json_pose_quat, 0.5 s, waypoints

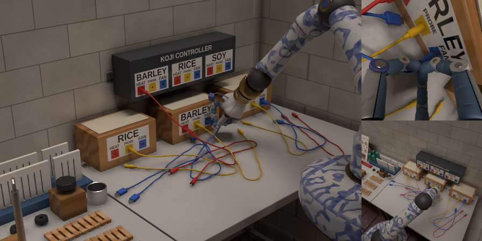R 691 -59 845, 63 13 -76, 46 -85 24, 0, tips 0 -11 134, 4 1 131, -8 6 133. Base. Camera -499 1107 1548, 70 -60 -38, -65 -76 -1
{"arm": {"position": [0.691, -0.059, 0.845], "rotation": [0.033, 0.900, 0.270, 0.342], "gripper": 0.000, "thumb": [0.000, -0.011, 0.134], "index": [0.004, 0.001, 0.131], "middle": [-0.008, 0.006, 0.133]}, "base": [0.000, 0.000, 0.000]}

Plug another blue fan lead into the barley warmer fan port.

{"arm": {"position": [0.695, -0.061, 0.846], "rotation": [0.040, 0.890, 0.269, 0.366], "thumb": [0.000, 0.001, 0.125], "index": [-0.006, -0.004, 0.122], "middle": [0.006, -0.003, 0.121]}}
